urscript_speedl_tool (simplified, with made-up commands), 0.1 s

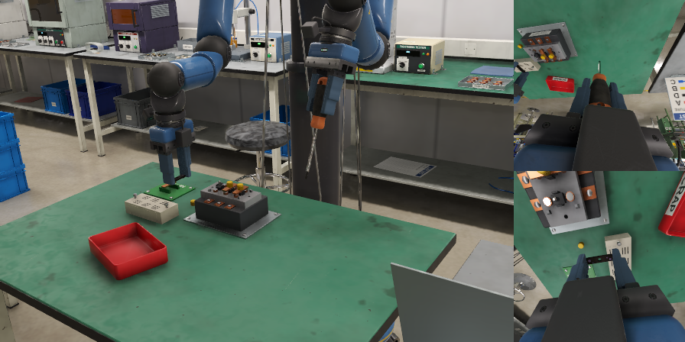R -209 464 1194, 0 100 0, -59 0 -81, 43. L 111 288 1070, -26 93 -27, 59 -6 -80, 31. Base. Camera 560, -2 36 93, 100 5 0

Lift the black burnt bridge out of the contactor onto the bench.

right: speedl(in_tool([-0.216, 0.088, 0.058, 0.00, 0.00, 0.00]), a=5)
right: rq_move(169)
left: speedl(in_tool([0.000, 0.000, 0.000, 0.00, 0.00, 0.00]), a=5)
left: rq_move(254)
set_base([0.000, 0.000, 0.00])
